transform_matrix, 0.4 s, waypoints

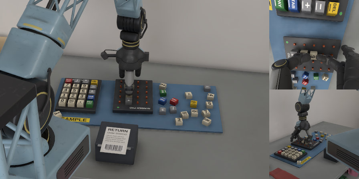R 703 19 45, -2 0 -100, 92 39 -2, 15, tips 0 -22 158, 30 96 176, 0 17 161, -30 105 172. Camera -520 -524 998, 75 32 -58, 41 -91 3
matrix: -0.394 0.919 -0.023 0.703 0.919 0.394 -0.003 0.019 0.006 -0.023 -1.000 0.045; gripper: 0.015; thumb: 0.000 -0.022 0.158; index: 0.030 0.096 0.176; middle: 0.000 0.017 0.161; ring: -0.030 0.105 0.172

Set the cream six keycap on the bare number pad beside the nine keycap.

matrix: -0.394 0.919 -0.022 0.703 0.919 0.394 -0.003 0.019 0.006 -0.021 -1.000 0.047; gripper: 0.021; thumb: 0.000 -0.025 0.159; index: 0.030 0.097 0.176; middle: 0.000 0.020 0.160
